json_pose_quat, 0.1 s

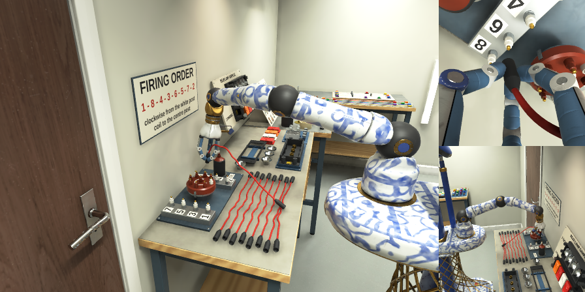R 699 -111 138, 14 13 -98, -23 97 10, 9, tips 0 -16 146, 9 9 146, -8 5 145. Base. Camera 271 894 623, 32 -87 -37, -94 -34 -3
{"arm": {"position": [0.699, -0.111, 0.138], "rotation": [0.075, -0.112, 0.989, 0.059], "gripper": 0.009, "thumb": [0.000, -0.016, 0.146], "index": [0.009, 0.009, 0.146], "middle": [-0.008, 0.005, 0.145]}, "base": [0.000, 0.000, 0.000]}

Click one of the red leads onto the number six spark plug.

{"arm": {"position": [0.701, -0.108, 0.121], "rotation": [0.050, -0.087, 0.988, 0.120], "gripper": 0.031, "thumb": [0.000, 0.014, 0.127], "index": [-0.024, -0.014, 0.114], "middle": [0.024, -0.015, 0.114]}}
